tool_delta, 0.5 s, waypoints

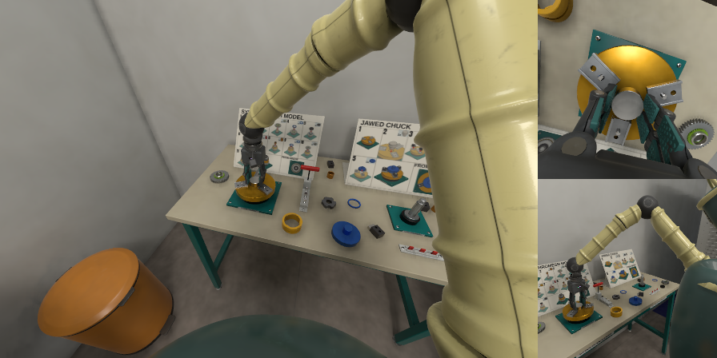R -57 476 577, 0 100 0, -97 0 25, 45. Base. Camera 567, 0 64 77, 100 0 0

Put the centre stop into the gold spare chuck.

R500500501500500500516 B500500500
